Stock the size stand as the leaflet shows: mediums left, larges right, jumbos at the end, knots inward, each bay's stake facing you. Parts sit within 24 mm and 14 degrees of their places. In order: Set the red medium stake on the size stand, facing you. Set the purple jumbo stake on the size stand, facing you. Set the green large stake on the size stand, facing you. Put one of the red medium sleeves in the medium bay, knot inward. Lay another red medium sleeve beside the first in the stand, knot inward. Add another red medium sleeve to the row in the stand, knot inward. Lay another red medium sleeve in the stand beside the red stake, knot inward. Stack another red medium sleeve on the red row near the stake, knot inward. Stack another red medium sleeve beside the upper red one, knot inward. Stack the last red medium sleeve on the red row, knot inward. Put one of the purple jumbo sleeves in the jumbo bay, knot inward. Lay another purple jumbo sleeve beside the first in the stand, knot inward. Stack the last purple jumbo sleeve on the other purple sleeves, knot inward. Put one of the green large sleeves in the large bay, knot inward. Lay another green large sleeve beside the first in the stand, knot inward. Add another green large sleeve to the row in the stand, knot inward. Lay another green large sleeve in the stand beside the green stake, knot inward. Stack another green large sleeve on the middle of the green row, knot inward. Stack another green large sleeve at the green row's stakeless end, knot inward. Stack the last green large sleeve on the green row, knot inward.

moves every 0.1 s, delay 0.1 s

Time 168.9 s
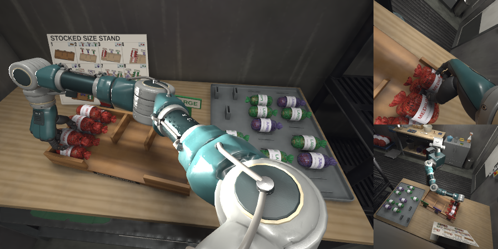C548 R398618348504595531477531408039t516509624i515582625m506545563r490542556l478542551e476572340 E445548

hold
hold
R500493497
R500487495500501500500
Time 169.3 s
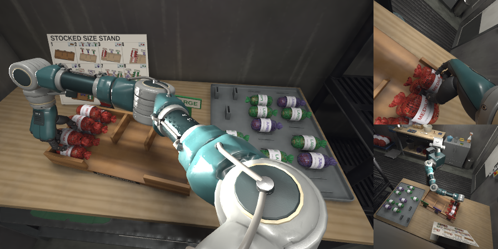C548 R398617348504595531477531408041t516509624i515583625m506545563r490542556l478542551e476572340 E445548

R502476494500504500500
R507468495499509500500t500499500i500502500m500499503r500499502l500499501
R514456497499517501500t499500500m500499507r500497503l501498505
R521450501498524501500m500498507r500498506l500499503e525483516
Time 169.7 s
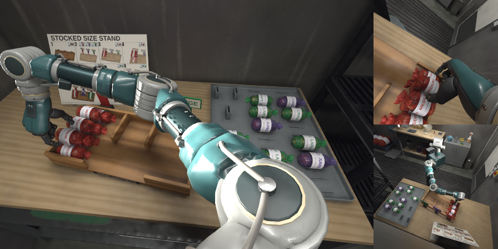C548 R400605346507595529466530411041t516508624i515585625m506544566r490541558l478541553e480569342 E445548

R529448506497531502500m500500506r500499504l501499505e535483519
R537453511497536502500m500500505r500500503l501499504e544487519
R545462514497538502500r500500502e552494517
R551471517497537503500m500500502r500500502l500500502
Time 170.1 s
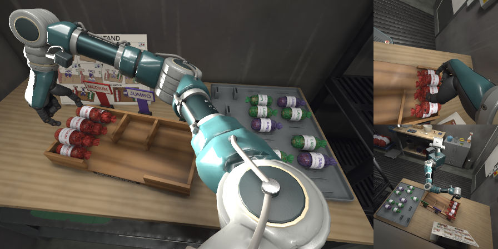C548 R415586350516597520428525435041t515508624i515585625m506543573r490540563l479539558e497564350 E445548

R557483519497535503500r500500502
R562491520498533503500r500500502l500500501
R565497520498531502500r500500502
R566498520499531503500
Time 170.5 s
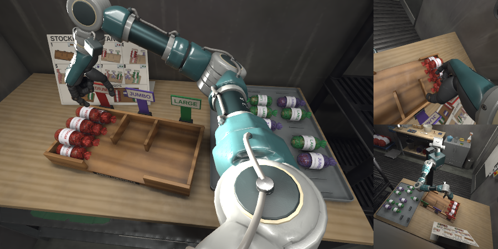C548 R439582358518598508405520474041t515508624i515585625m506543574r490540565l479539559e526563352 E445548

R566499521499531503500
R566499521500530503500
R566499521500528502500
R566499521500527502500
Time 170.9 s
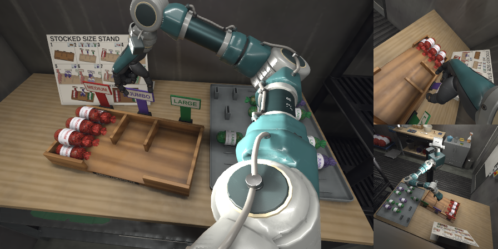C548 R465582367516599500402515515041t515508624i515585625m506543574r490540566l479539559e557554343 E445548

R567499521500525503500e561459457
R567499520501523503500e552462454
R567499520501522502500e544471454
R567499520501522501500
